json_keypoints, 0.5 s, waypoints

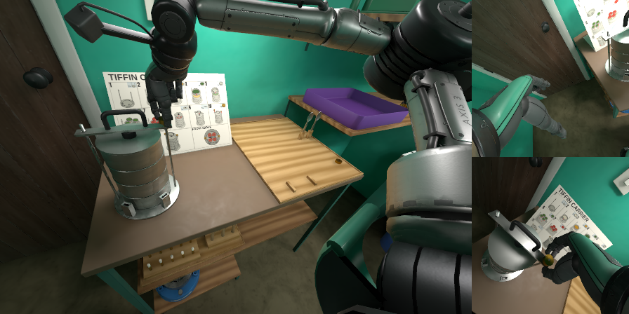R 540 -137 248, -2 0 -100, 100 0 -2, 28, tips 15 26 124, 24 69 126, 7 69 125, -9 41 59, -22 40 54. L 458 244 282, 0 0 -100, -100 0 0, 96, tips 15 12 123, 21 -106 124, 4 -106 125, -13 -107 122, -28 -104 102. Base. Head -35 29. Camera 163 -52 440, 60 -50 -62, -56 -82 12
{"right": {"points": [542.1, -136.5, 368.2, 515.9, -136.9, 248.7, 563.6, -136.9, 247.7], "thumb": [14.9, 26.3, 124.0], "index": [24.5, 68.9, 125.5], "middle": [6.5, 69.0, 125.4], "ring": [-9.5, 40.7, 59.3], "little": [-21.6, 40.1, 53.8]}, "left": {"points": [458.3, 244.2, 402.1, 400.2, 244.0, 282.1, 516.2, 244.0, 282.0], "thumb": [15.1, 12.0, 123.1], "index": [21.1, -105.7, 124.2], "middle": [4.0, -106.2, 125.3], "ring": [-12.5, -106.9, 121.5], "little": [-28.1, -104.4, 102.2]}, "base": [0.0, 0.0, 0.000], "head": [-0.613, 0.513]}

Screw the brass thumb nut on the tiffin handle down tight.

{"right": {"points": [541.9, -139.5, 369.5, 522.8, -155.2, 249.7, 558.1, -122.4, 249.4], "thumb": [14.6, 26.1, 124.0], "index": [23.5, 68.4, 125.5], "middle": [6.5, 69.0, 125.3], "ring": [-9.5, 40.1, 63.2], "little": [-21.5, 40.0, 58.7]}, "left": {"points": [458.4, 243.9, 401.8, 400.3, 243.8, 281.9, 516.3, 243.9, 281.8]}, "base": [0.0, -0.1, 0.000], "head": [-0.611, 0.513]}
